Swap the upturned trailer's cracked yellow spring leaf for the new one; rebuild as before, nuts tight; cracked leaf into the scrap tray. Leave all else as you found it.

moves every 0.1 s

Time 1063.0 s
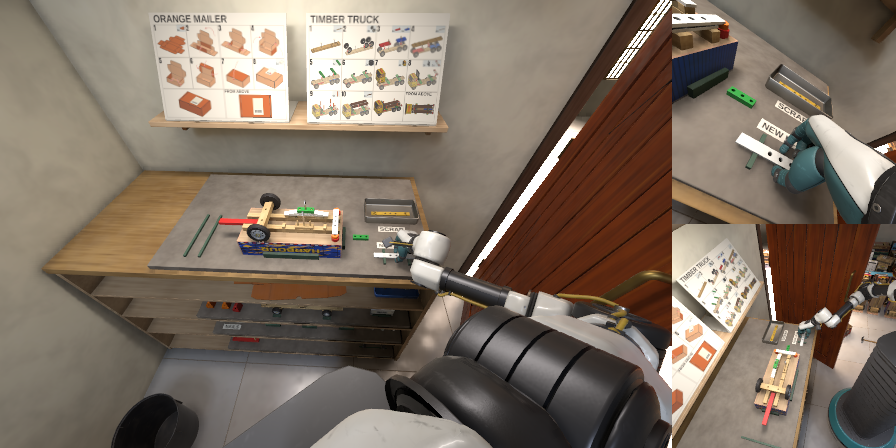C546 R552664372488599506505495600009t515529624i516564625m507543573r490540565l479539559e604597282 E467546

Ri500497501l500500501
Rt500502501i500497501r500500501l500500501
Rt500503501i500496500
Rt500501500i500497499
Rt500503499i501494498m500500499r500500499
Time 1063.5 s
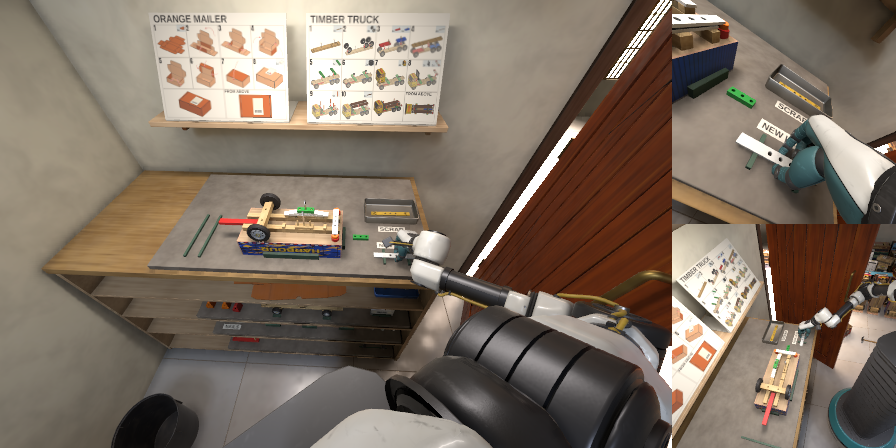C546 R552664372488599506505495600006t515530625i515561626m507543575r490540566l479539560e604597282 E467546

Rt500507498i501492498m500500497r500500497l501500497
Ri501493498
Rt501508498i501493498m500500497r500500497
Rm500500497r500500497l500500498
Rm500500497r500500497l500500498
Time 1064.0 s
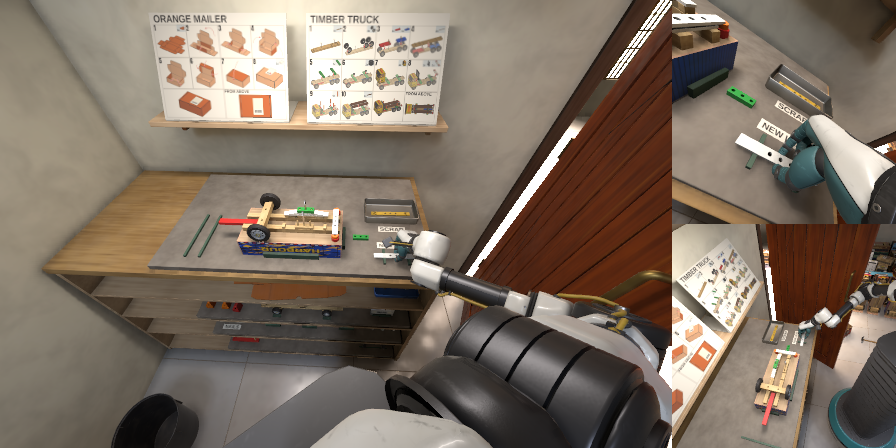C546 R552664372488599506505495600005t515531624i516559626m507544570r490540562l479539556e604597282 E467546

Rt501507498m500500497r500500497l500500498
hold
Rm500500497r500501498l500501498
hold
R497495500
R494489500m500501498r499501499l500501499
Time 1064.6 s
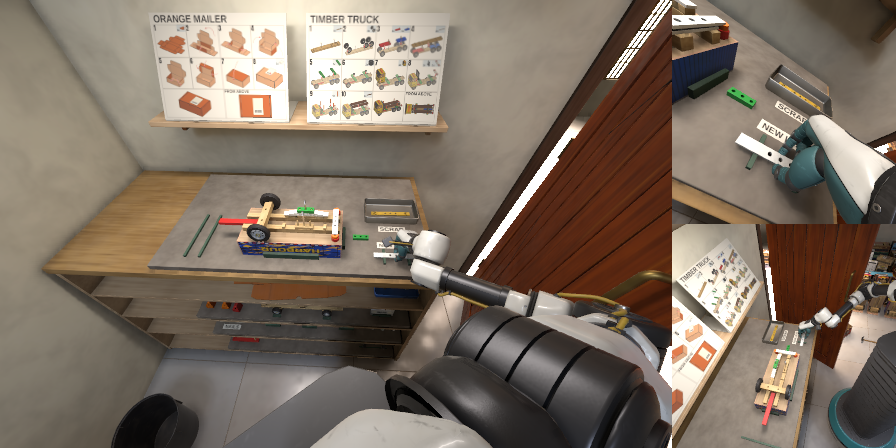C546 R552664372488599506505495600006t515531624i516559626m507544566r490541558l479540553e604597282 E467546

R486480502
R477472504
R468465506
R461461507
R457460508
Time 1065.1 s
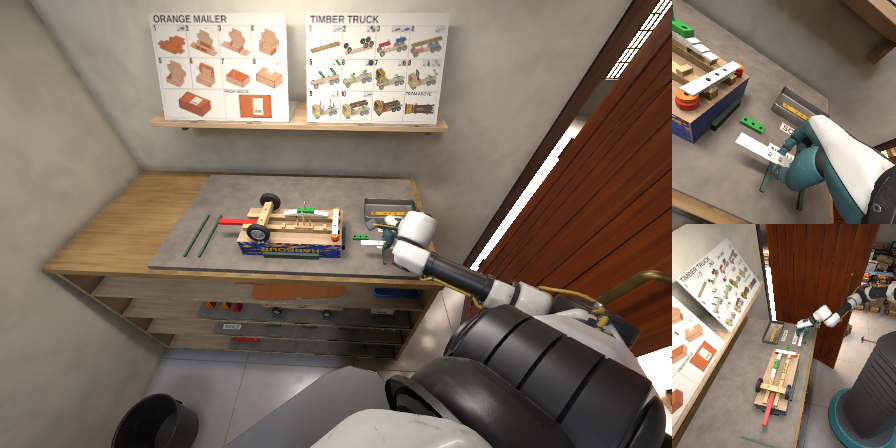C546 R539648374488599506505495600006t515531624i516559626m507545565r490542558l478541552e600601286 E467546

R455460509
R453461509
R452464509
R450467509
R448469509
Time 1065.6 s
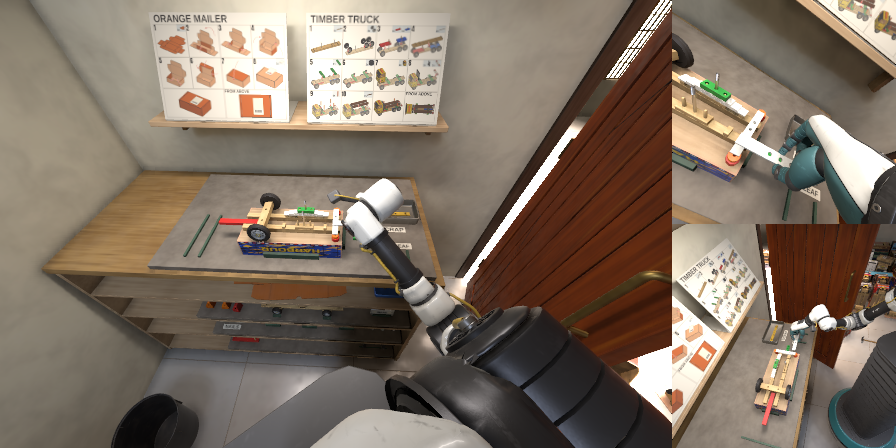C546 R519632378488599506505495600006t515531624i516559626m507545565r490542558l478541552e562626293 E467546

R447473509
R445477510
R444485510
R443492509
R447497508
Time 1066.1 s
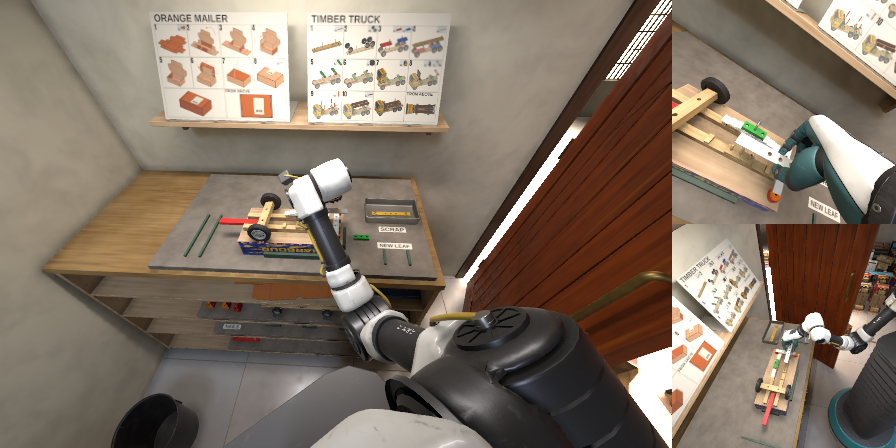C546 R489624384488599505505495600006t515531624i516559626m507545565r490542558l478541552e520625297 E467546

R455498507
R468500505
R480503503
R490504500
R496502499
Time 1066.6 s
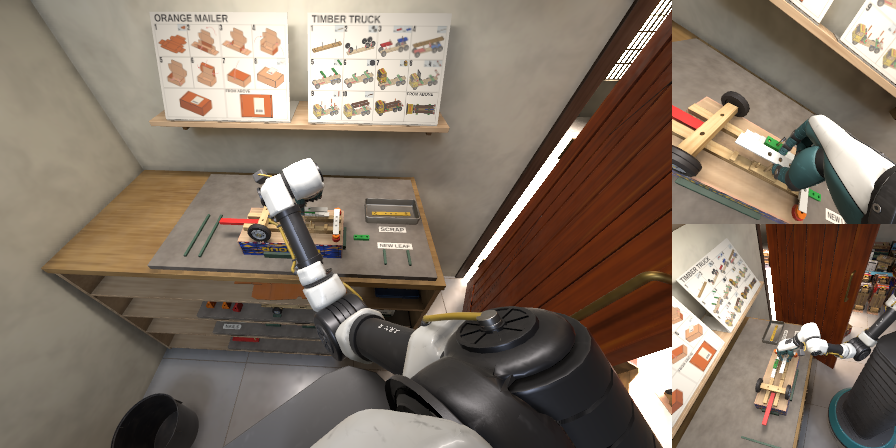C546 R477625386488599506505495600006t515531624i516559626m507545565r490542558l478541552e507621296 E467546

hold
hold
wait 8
R501497498
hold
hold
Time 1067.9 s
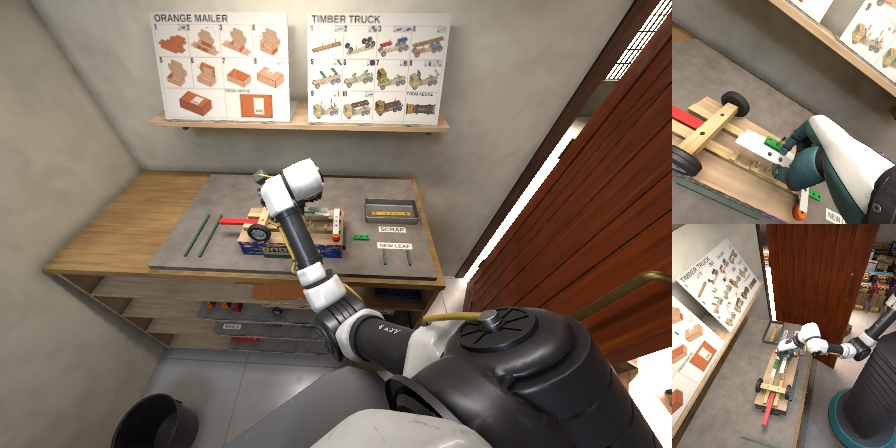C546 R478625386488599506505495600006t515531624i516559626m507545565r490542558l478541552e507621296 E467546

hold
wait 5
R499500498499501499500
R499501498
R499502499
R500502499
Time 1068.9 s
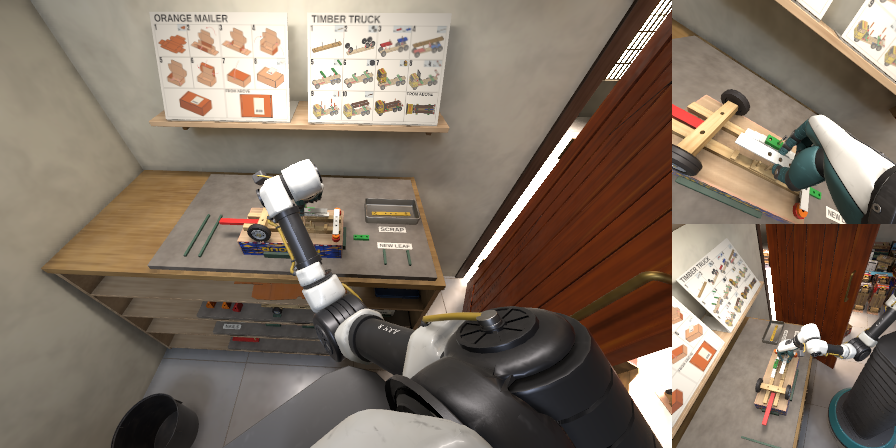C546 R477626386489599505506496600006t515531624i516559626m507545565r490542558l478541552e506621296 E467546

hold
R500501498
hold
hold
hold
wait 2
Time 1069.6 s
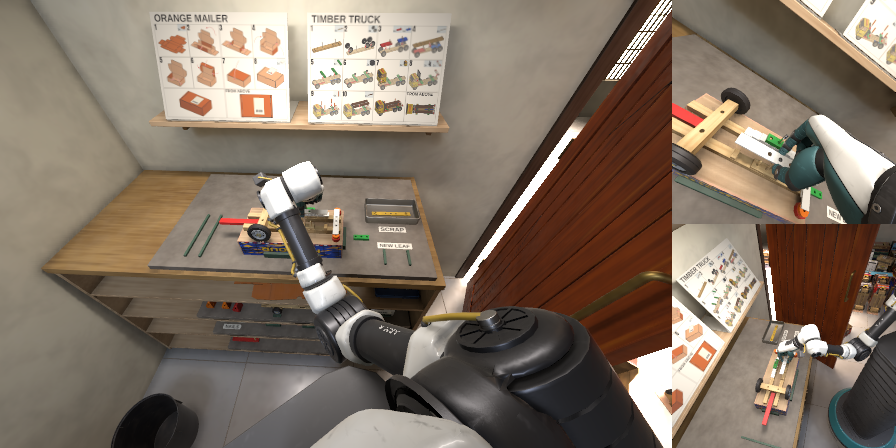C546 R477627386489599505506496600006t515531624i516559626m507545565r490542558l478541552e507621296 E467546

R500501499
R500504499
R500509499
R500512499
R500515499
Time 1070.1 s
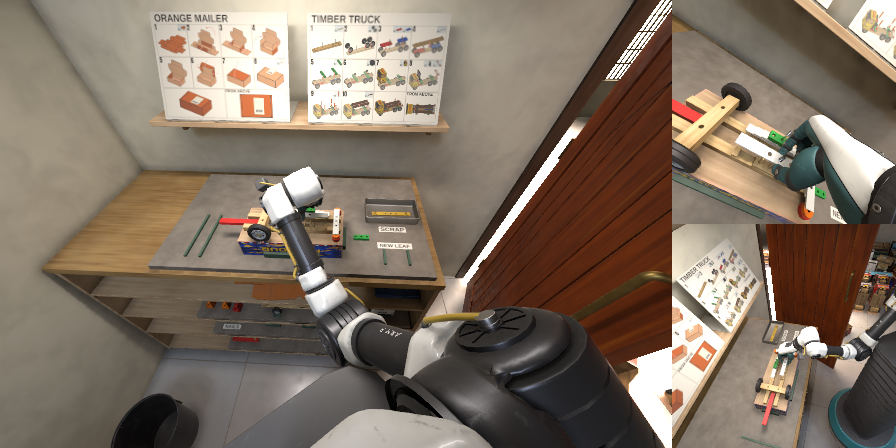C546 R478632386489599505506496600006t515531624i516559626m507545565r490542558l478541552e508623295 E467546

R499516499
R499514498
R499509498
R500506498
R500505499
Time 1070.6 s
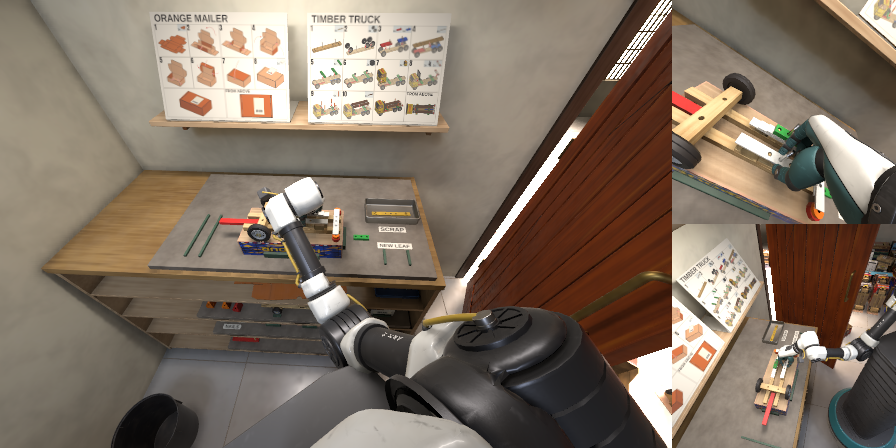C546 R478638386489599505506496600006t515531624i516559626m507545565r490542558l478541552e509624292 E467546

R500506499
R500507499
R500508498
R499506498
R499503498
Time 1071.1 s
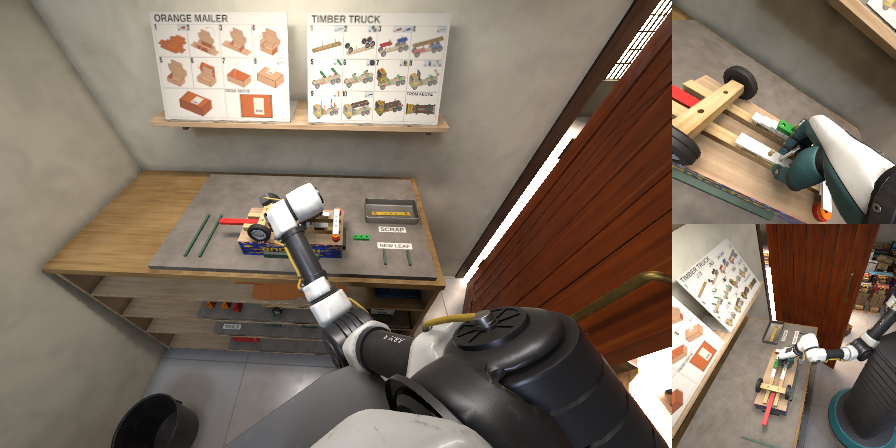C546 R477642386489599505506496600006t515531624i516559626m507545565r490542558l478541552e510625291 E467546

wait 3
Rt500504499i500497499
Rt500499500i500499500
Rt500498500i500502500
Rt500496500i499504500
R500498499t500496500
Rt500498500i499505500m500500501r500500501l500500501
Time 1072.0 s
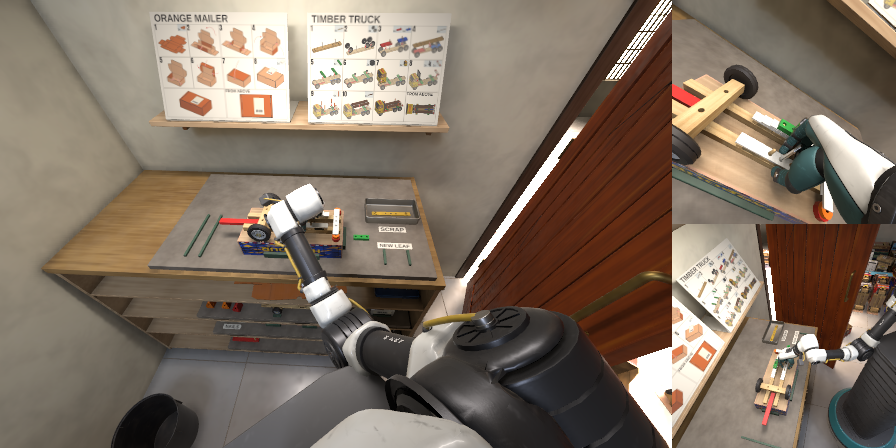C546 R477642386489599505506496600012t515527624i515563626m507545564r490542558l478541552e510625291 E467546

Rt500501500i500503500m500500502r500500502l501498503
Rt500501500m500497505r501497504l501498503
Rm500498505r501497504l501498503
Rm499500503l501499503
R499494499m499500502r500500502l500500502
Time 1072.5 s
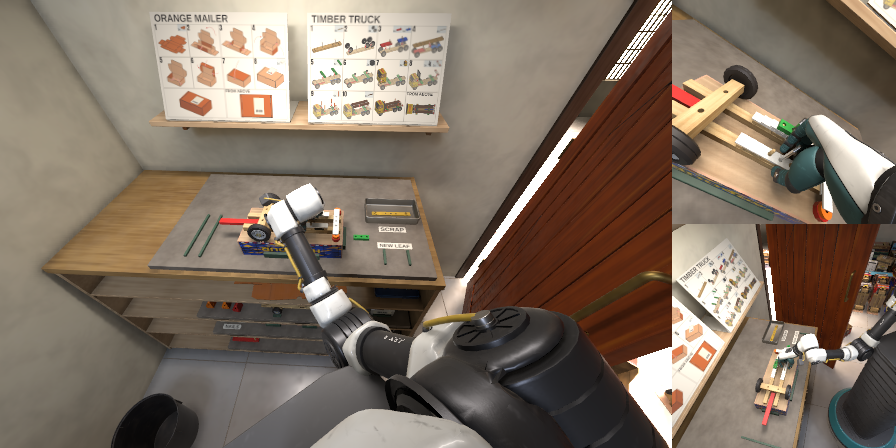C546 R478642386489599505506496600012t515527624i515567626m507543570r491538563l479538557e510625291 E467546

R499488499m500500502l500500502
R499476498m500500502r500501501
R500464498m500500502r500501501
R500457498m500500502r499501501l500501501
R501455499499499499500m500501502r499501501
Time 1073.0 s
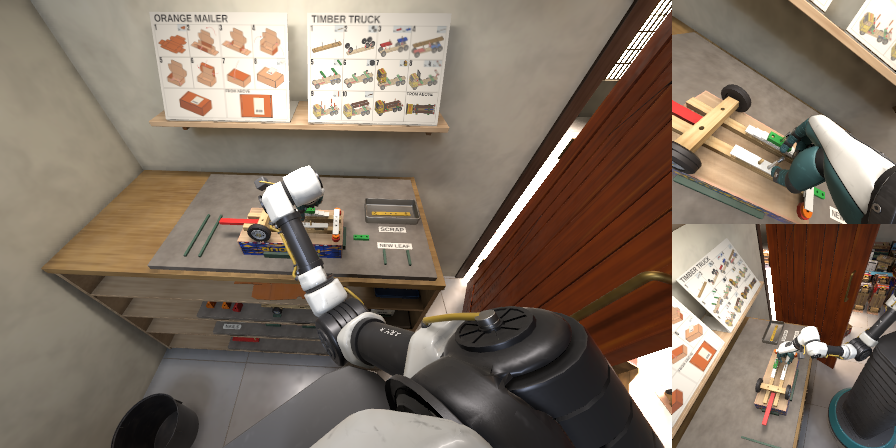C546 R478630386489599505506496600012t515527624i515567626m506542573r490540564l479539559e507622295 E467546

R504463500499492499500t500498500i500502500r500501502
R509475501500482500500
R516486502500472501500r500500501
R521493503500464501500
R523497504500459501500
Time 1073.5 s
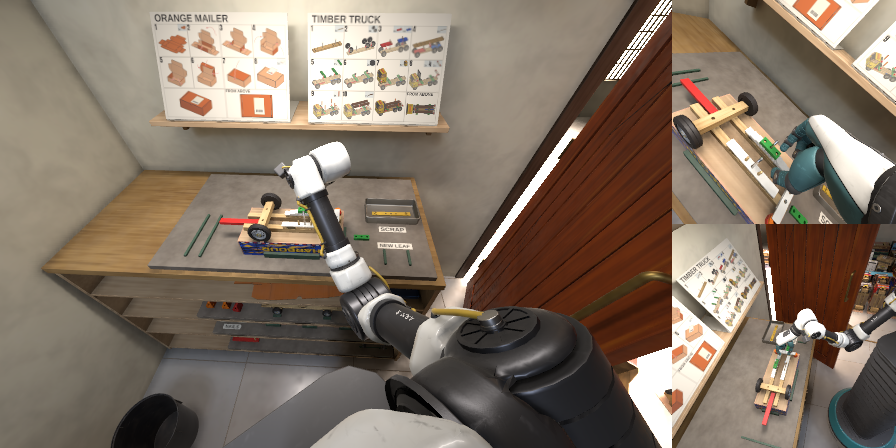C546 R484619388488599500466496594015t515525624i515569626m506544574r490540566l479539559e519620305 E467546

R523499503500457501500
R523498503500457501500
R523498503500456501500
R523497504500456501500
R522497504500457502500
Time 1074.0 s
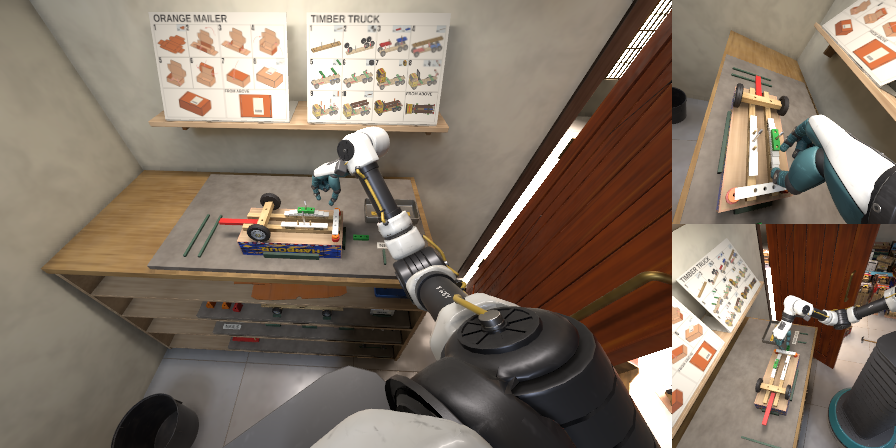C546 R494619389491599492415497552015t515525624i515569626m506544574r490540566l479539559e546611318 E467546

R520502503500461502500
R517513502500467501500
R512525501500476501500
R506534500500487500500
R502535498
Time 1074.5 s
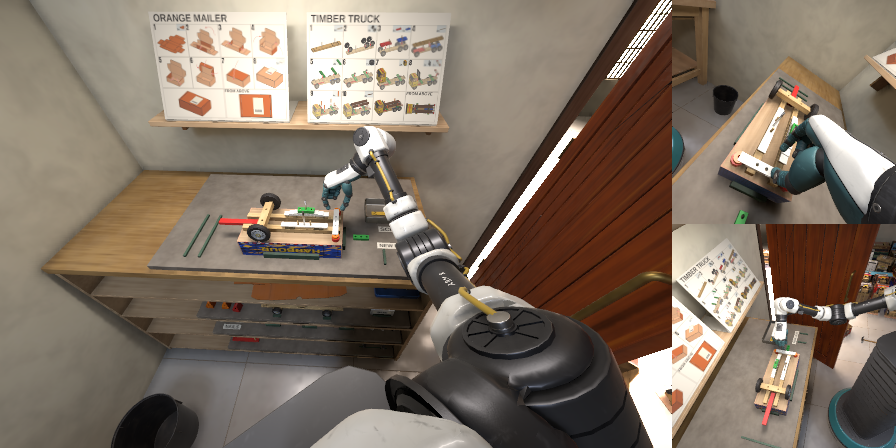C546 R502630391494599488400495505016t515525624i515569626m506544574r490540566l479539559e547603324 E467546

R500528498
R500518498
R500508499
hold
hold
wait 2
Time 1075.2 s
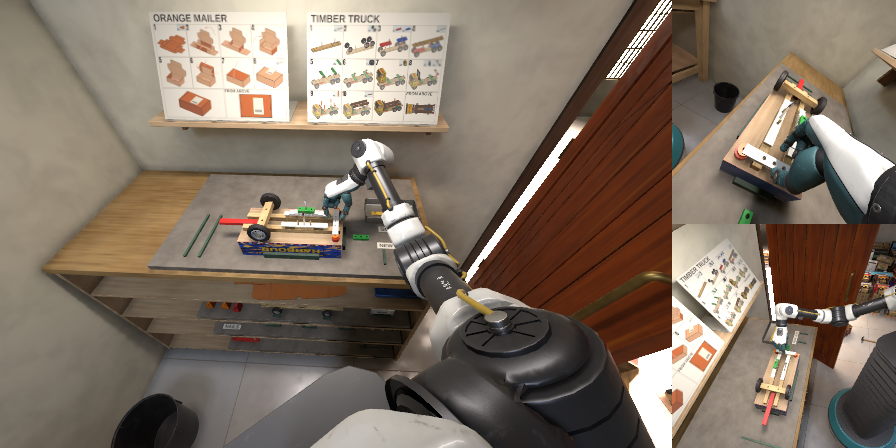C546 R502637391495599488400495505016t515525624i515569626m506544574r490540566l479539559e546606322 E467546

R499504498
R499510498500499501500
R499513498
R499512498500500500500
R499507498
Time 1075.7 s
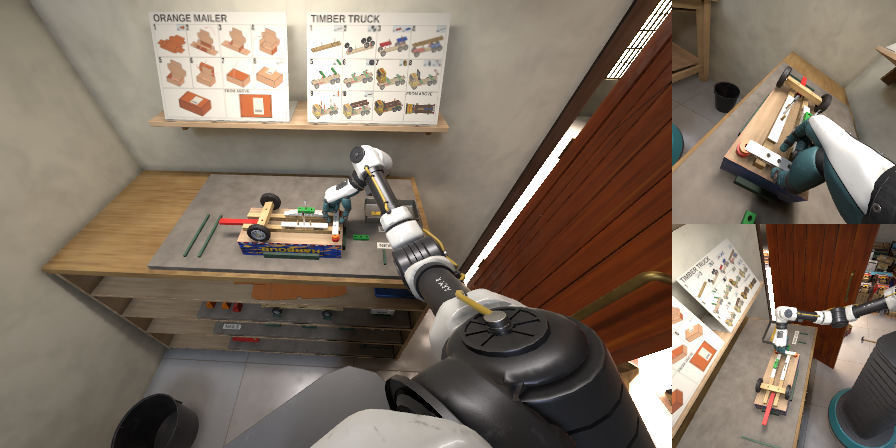C546 R502642390494599488400495505016t515525624i515569626m506544574r490540566l479539559e546607322 E467546

Rt500505500i500493500
R500498499
Rt500505500i500493499
Rt500504500i500495499
Rt500504500
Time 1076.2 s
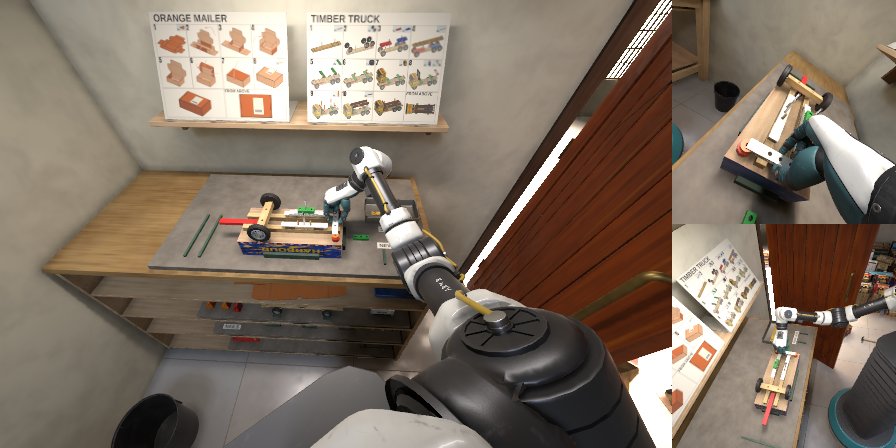C546 R502643391494599488400495505007t515530625i515561625m506544574r490540566l479539559e545607322 E467546

Rt500502499i500496499r500500499
Rt500505498i501494498m500500497r500500497l500500498
hold
Rt501507499i501494499m500500497r500500497l501500497
Rm500500497r500500497
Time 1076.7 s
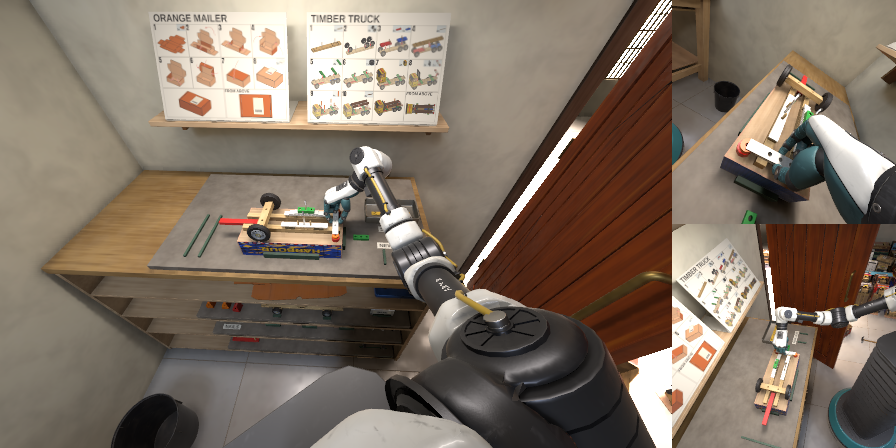C546 R502643391494599488400495505006t515531624i516560626m506544571r490540563l479539557e545607322 E467546

Rm500500497r500500497l501501498
Ri501493498m500500497l500501498
hold
Rm500500498r500501498l500501498
R500494498
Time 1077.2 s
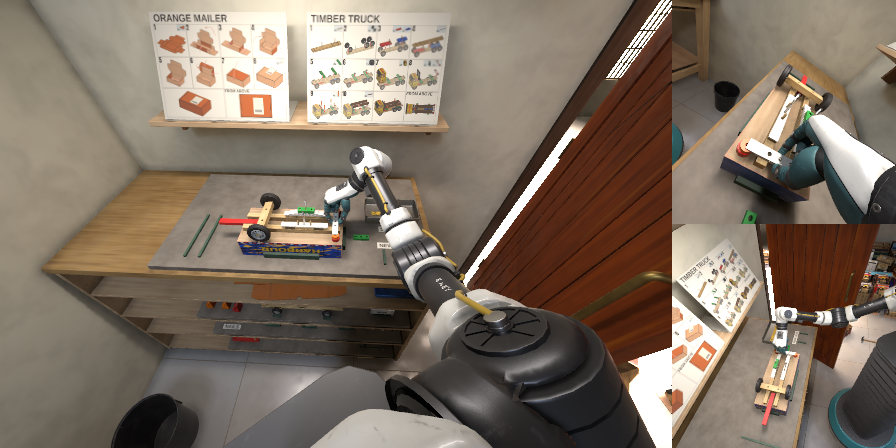C546 R502643391494599488400495505006t515531625i516560626m507544567r490540560l479541554e545607322 E467546

R500488498
R500478499
R500467499
R497460498500504500500
R493459497500511500500
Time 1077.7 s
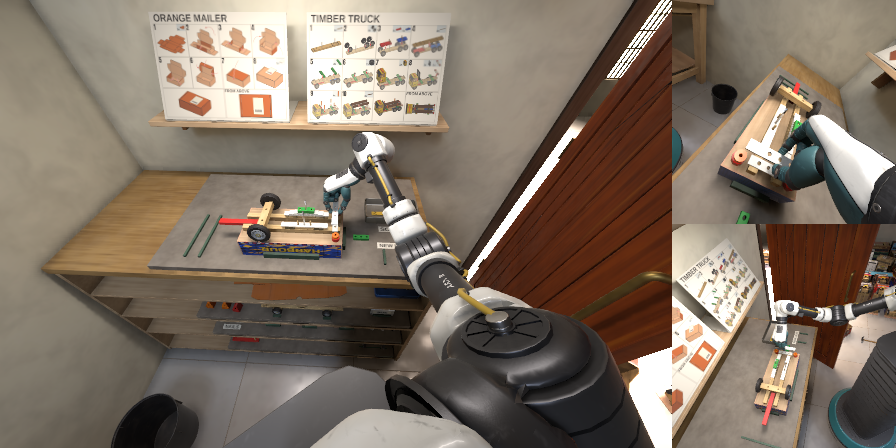C546 R501632391494599488400495506006t515531625i516560626m507544566r490541559l479541553e547604323 E467546

R489467496500520500500
R485481495500529500500
R480493493500537500500
R477498493500542500500
R476499493500543500500
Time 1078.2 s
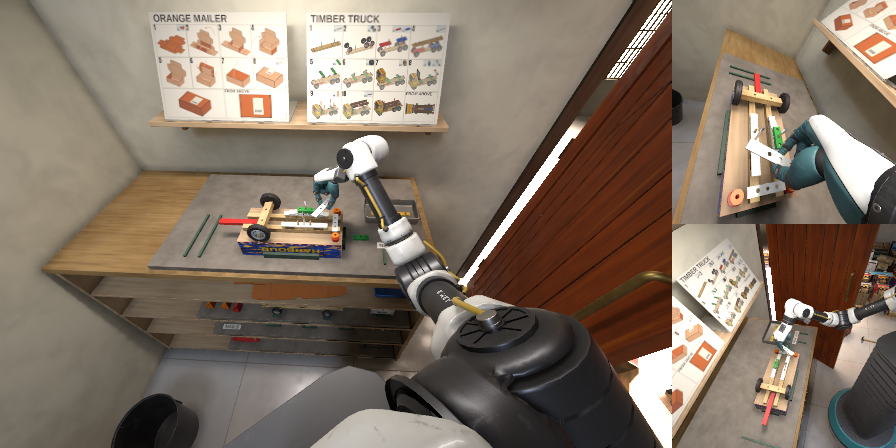C546 R492623389489599493421495561006t515531625i516560626m507544566r490541559l479541553e547613316 E467546

R475499493500544501500
R476499493500543500500
R476499493500543500500
R477499494500541499500
R480499494500537499500
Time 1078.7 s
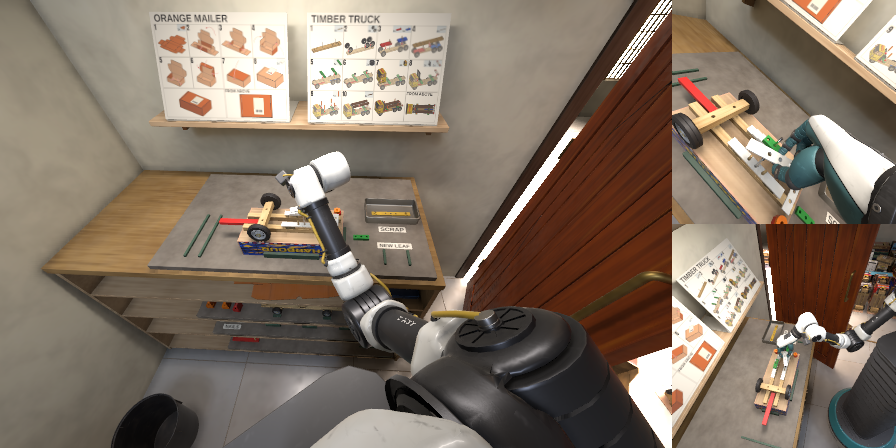C546 R482623387485599502474495596006t515531625i516560626m507544566r490541559l479541553e520622302 E467546

R484500495500529499500
R488502496500520499500
R493503497500511499500
R497501498500505499500
hold
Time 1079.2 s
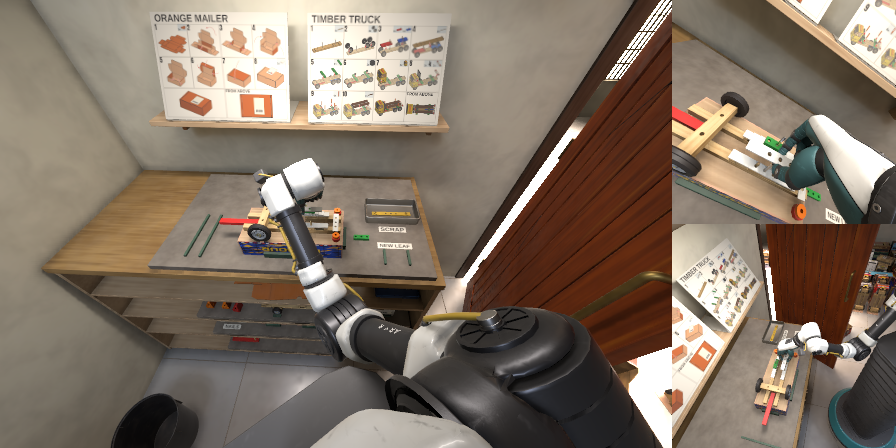C546 R478625386488599506506495600006t515531625i516560626m507544566r490541559l479541553e507621296 E467546

hold
hold
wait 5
R500501498499501500500
R500503499
R500503499499501500500
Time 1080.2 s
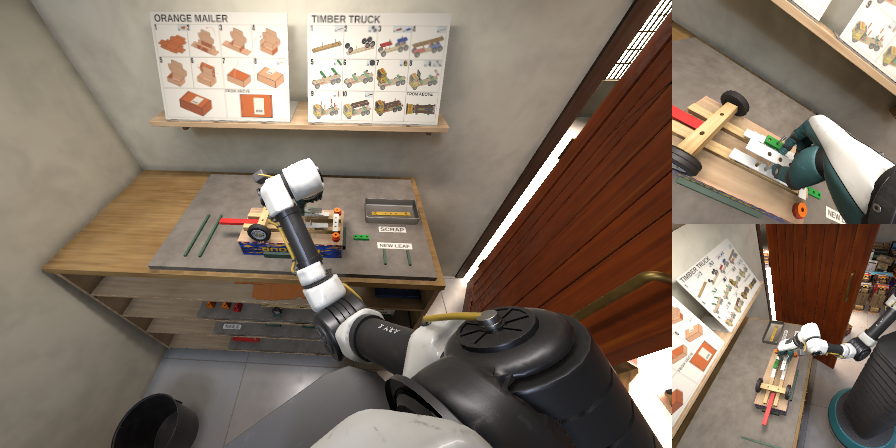C546 R478625386488599505506496600006t515531625i516560626m507544566r490541559l479541553e506621296 E467546

R499502499
R499501498
R499501498
hold
hold
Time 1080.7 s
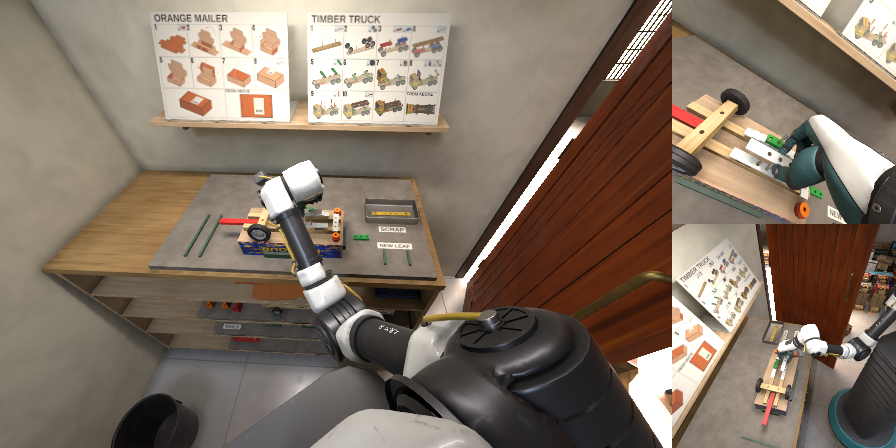C546 R477627386488599505507496600006t515531625i516560626m507544566r490541559l479541553e507621296 E467546

hold
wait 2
R500501498
R500505499
R500510499
R500514499
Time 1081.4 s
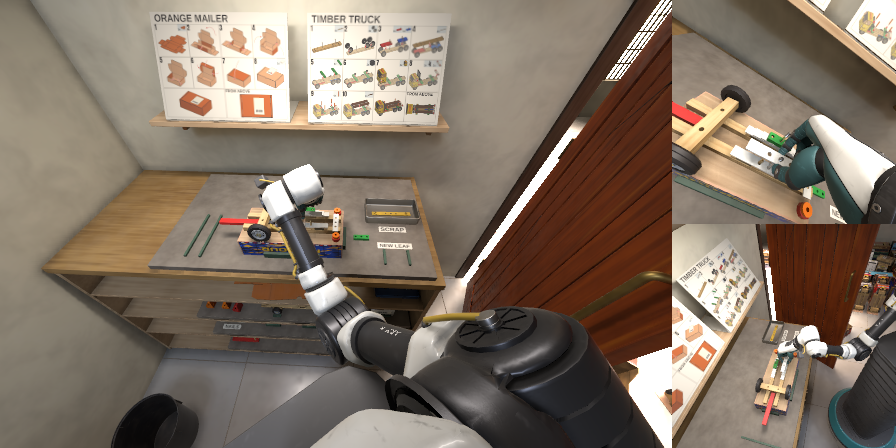C546 R478630386488599504507496600006t515531625i516560626m507544566r490541559l479541553e507622295 E467546

R500517498500501499500
R500517498
R499513498
R500508499500500500500
R500506499
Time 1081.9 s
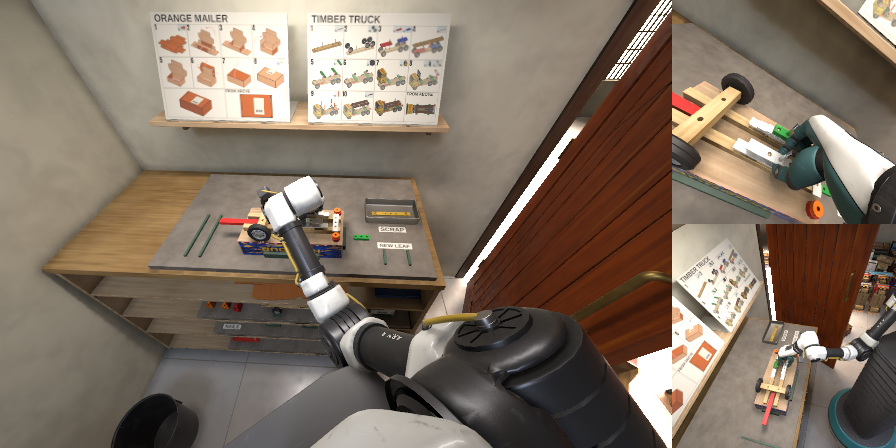C546 R478637386489599504508497600006t515531625i516560626m507544566r490541559l479541553e509624293 E467546

R500507499
R499507498
R500507498
R500504498
hold
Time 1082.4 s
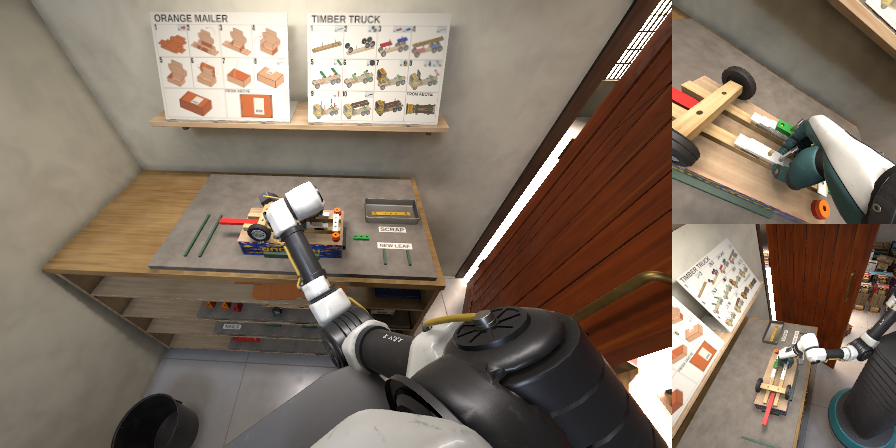C546 R478641386489599504508497600006t515531625i516560626m507544566r490541559l479541553e510625292 E467546

hold
Rt500503499i500497499
Rt499500500i500499500
Rt500498500i500502500
Rt500496500i500504500
Rt500495500i499506500m500500502r500500502l500499501
R499498499t500498500m500500505l500500503
Rm500500505
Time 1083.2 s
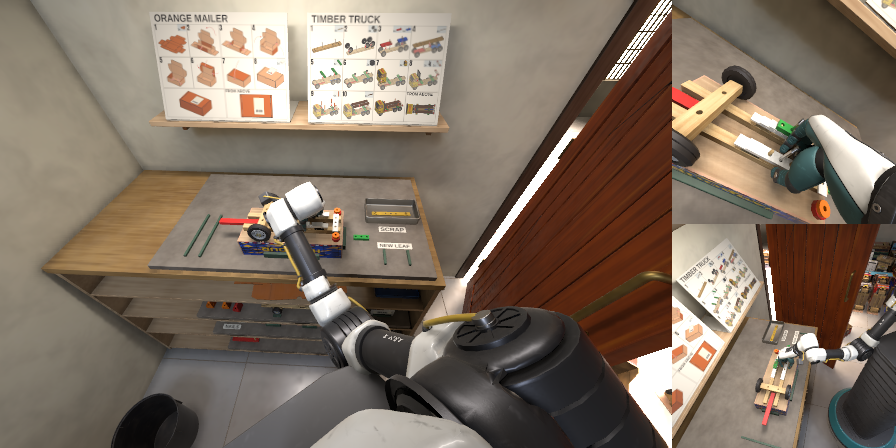C546 R478641386489599504508497600014t515526625i515566626m507544569r490541560l478541554e510625291 E467546

Rt500501500m500500505r500500502l500500503
Rm500500502
Rm499500502r500500502
R500494499r500500502l500500501
R500487499
R500476499m500500501r500500502l500499501
